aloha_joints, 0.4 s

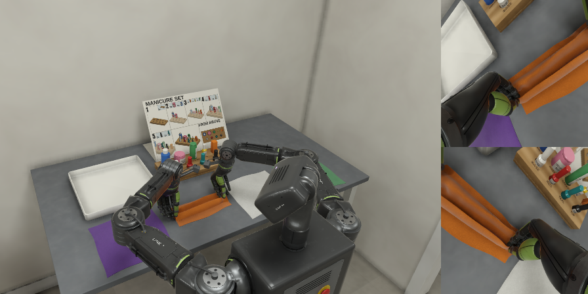R joints 95 26 -96 71 89 -81 39, 559 -132 26, -45 -6 -89, 88 10 -46, 0, tips 15 42 125, 24 51 126, 3 50 125, -13 47 122, -28 49 110. L joints 92 23 -89 76 82 -85 53, 544 91 28, -43 0 -90, -90 -1 43, 0, tips 15 -44 122, 21 -56 125, 4 -52 123, -12 -50 122, -28 -53 109. Torso joints 275. Base. Camera -419 518 967, 72 -46 -51, -52 -86 5
[1.600, 0.407, -1.559, 1.330, 1.427, -1.482, 0.933, 0.00, 0.015, -0.044, 0.122, 0.021, -0.056, 0.125, 0.004, -0.052, 0.123, -0.012, -0.050, 0.122, -0.028, -0.053, 0.109, 1.657, 0.454, -1.667, 1.246, 1.552, -1.406, 0.681, 0.00, 0.015, 0.042, 0.125, 0.024, 0.051, 0.126, 0.003, 0.050, 0.125, -0.013, 0.047, 0.122, -0.028, 0.049, 0.110, 0.275, 0.000, 0.000, 0.000]

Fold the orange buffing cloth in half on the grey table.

[1.595, 0.413, -1.562, 1.345, 1.413, -1.467, 0.944, 0.00, 0.017, -0.057, 0.117, 0.020, -0.045, 0.121, 0.004, -0.052, 0.123, -0.012, -0.050, 0.122, -0.028, -0.052, 0.109, 1.655, 0.466, -1.673, 1.272, 1.535, -1.382, 0.700, 0.00, 0.017, 0.063, 0.116, 0.020, 0.038, 0.120, 0.004, 0.045, 0.123, -0.013, 0.047, 0.122, -0.028, 0.050, 0.110, 0.275, 0.000, 0.000, 0.000]
